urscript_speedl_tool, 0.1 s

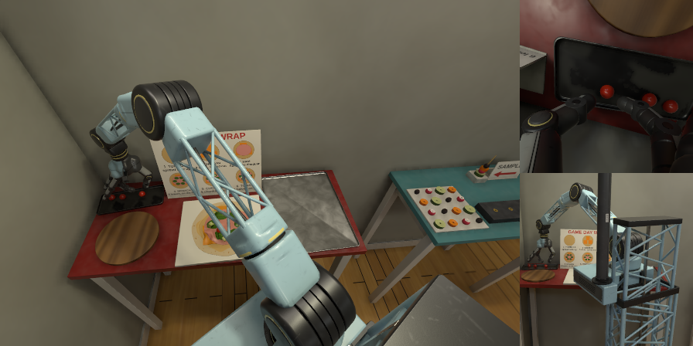R -529 783 697, 2 100 1, -94 2 -35, 31, tips 0 -28 176, 30 125 157, 0 26 178, -30 125 157. Base. Camera 840, 0 71 71, 100 0 0

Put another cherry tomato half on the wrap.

speedl(in_tool([0.002, 0.002, 0.070, 0.00, 0.00, 0.00]), a=5)
rq_move(204)
set_thumb([0.000, 0.000, 0.000])
set_index([0.000, 0.000, 0.000])
set_middle([0.000, 0.000, 0.000])
set_ring([0.000, 0.000, 0.000])
set_base([0.000, 0.000, 0.00])
